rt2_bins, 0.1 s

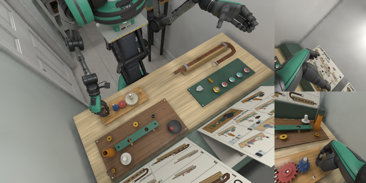R 374 -352 31, 22 20 -95, 71 -70 2, 3, tips 16 36 124, 16 62 125, 7 45 62, -10 43 55, -22 42 51. L 486 260 391, 80 -60 -5, -60 -80 -2, 96, tips 15 12 123, 21 -106 124, 4 -106 125, -13 -107 122, -28 -104 102. Base. Camera 684 -247 770, -40 14 -91, 51 86 -9

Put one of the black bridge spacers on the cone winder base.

0 128 128 128 128 128 128 255 127 123 130 127 133 130 128 128 128 128 128 128 128 128 128 128 128 128 128 128 128 0 128 128 128 128 128 128 128 128 128 128 128 128 128 128 128 128 128 128
